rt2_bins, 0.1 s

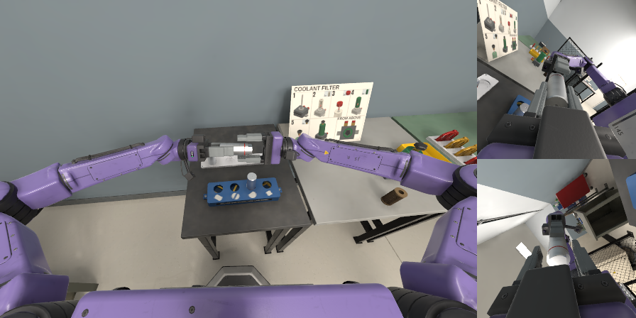R 472 -18 268, 0 100 0, -38 0 -93, 60. L 472 17 267, 0 -100 0, -85 0 52, 37. Camera 127 -2 637, 63 -1 -77, -2 -100 0

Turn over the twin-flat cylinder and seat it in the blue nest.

0 128 127 128 128 128 128 91 128 128 128 129 128 128 181
